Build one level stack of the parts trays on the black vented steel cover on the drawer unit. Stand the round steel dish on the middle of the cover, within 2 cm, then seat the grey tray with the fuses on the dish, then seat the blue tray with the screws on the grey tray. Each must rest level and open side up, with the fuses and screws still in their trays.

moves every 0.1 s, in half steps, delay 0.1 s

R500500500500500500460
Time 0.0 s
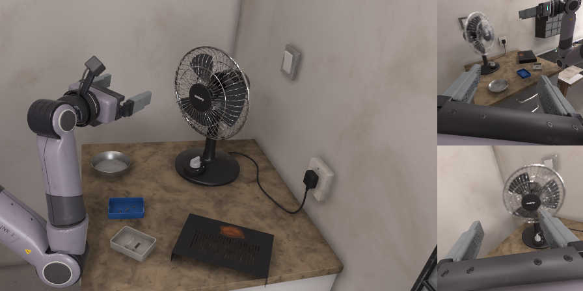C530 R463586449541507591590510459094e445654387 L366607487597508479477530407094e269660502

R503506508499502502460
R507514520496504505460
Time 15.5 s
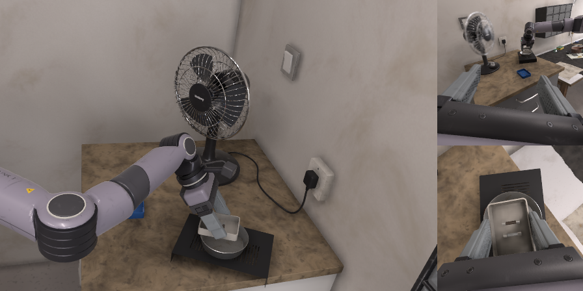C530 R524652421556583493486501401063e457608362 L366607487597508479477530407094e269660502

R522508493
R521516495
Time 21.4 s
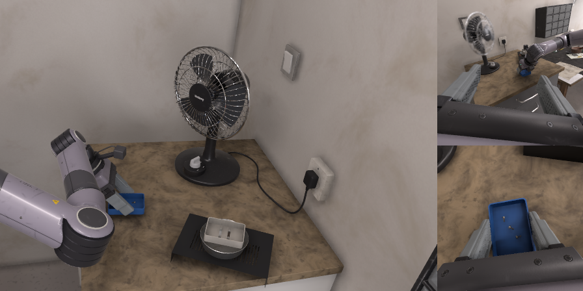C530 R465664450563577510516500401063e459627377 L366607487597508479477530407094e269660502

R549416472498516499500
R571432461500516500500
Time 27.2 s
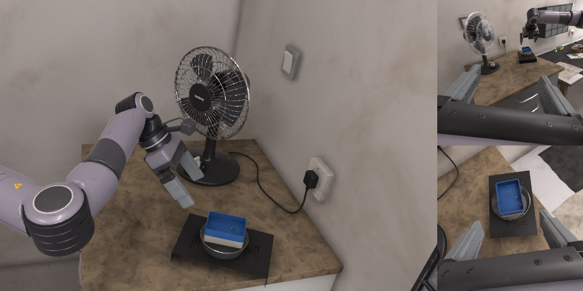C530 R505632424564577490484500401094e456602359 L366607487597508479477530407094e269660502

hold
hold
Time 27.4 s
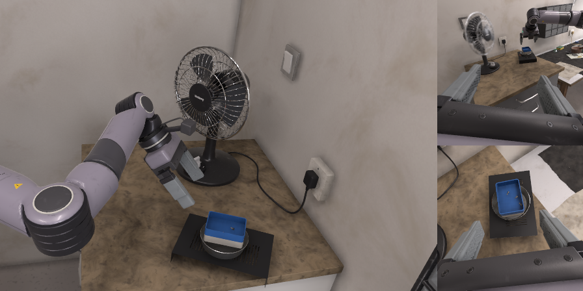C530 R505632424564577490484500401094e456602359 L366607487597508479477530407094e269660502

hold
hold
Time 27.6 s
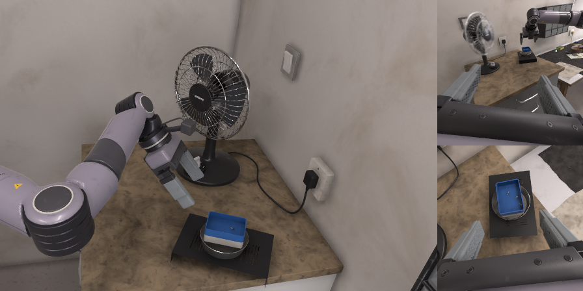C530 R505632424564577490484500401094e456602359 L366607487597508479477530407094e269660502

hold
hold
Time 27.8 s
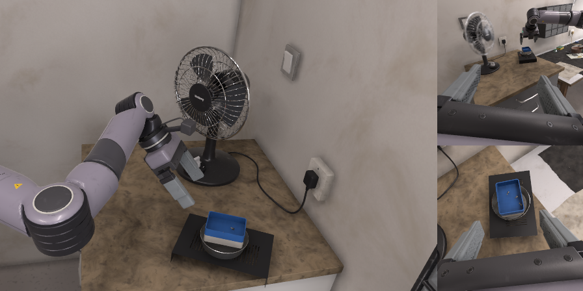C530 R505632424564577490484500401094e456602359 L366607487597508479477530407094e269660502

done
